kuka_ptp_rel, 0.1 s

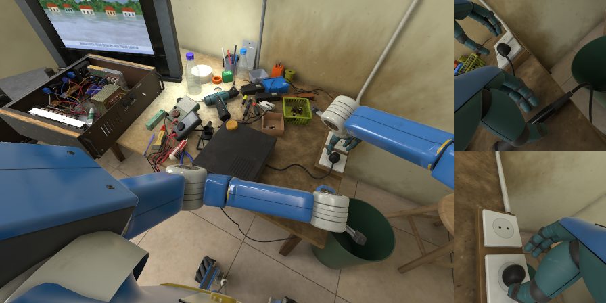R joints 75 31 -84 68 -131 81 -72, 693 -129 665, 0 0 -100, 68 -73 -1, 56, tips 15 11 124, 24 82 125, 6 82 125. L joints 42 10 -67 95 6 -89 75, 476 -111 601, 0 1 -100, -100 8 0, 28, tips 15 -26 124, 24 -69 125, 6 -69 125. Torso joints 428. Base. Camera 123 31 1212, 57 26 -78, 41 -91 0

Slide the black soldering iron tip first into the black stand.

R: GRIP(56.3)
L: PTP_REL {A1 -0.25, A2 0.10, A3 -0.16, A4 -0.24, A5 -0.20, A6 0.44, A7 0.07}
L: GRIP(29.6)
